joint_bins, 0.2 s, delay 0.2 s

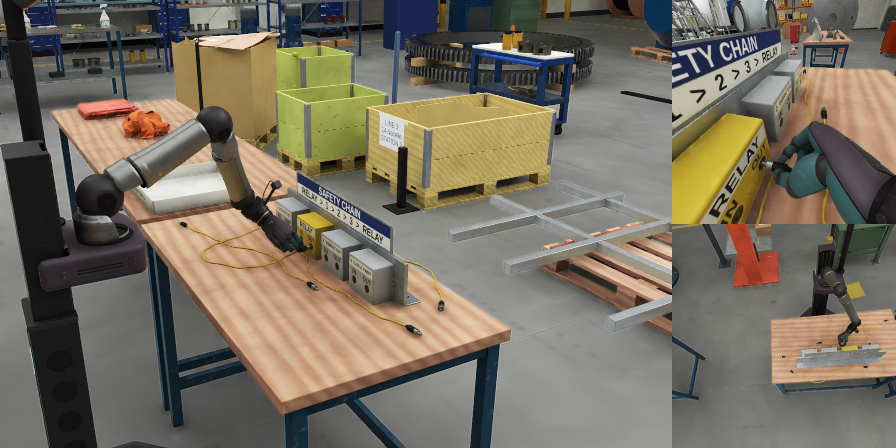R joints -6 66 26 86 81 -66 13, 652 93 45, 63 1 -78, 2 -100 0, 1, tips 14 35 124, 16 58 125, 7 45 63, -10 43 56, -22 42 51. Torso joints 771. Base. Camera -187 -1751 915, 43 83 -37, 89 -46 0

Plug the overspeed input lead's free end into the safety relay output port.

128 129 128 125 129 128 126 0 126 128 128 128 127 127 128 128 128 128 128 128 128 128 128 128 128 128 128
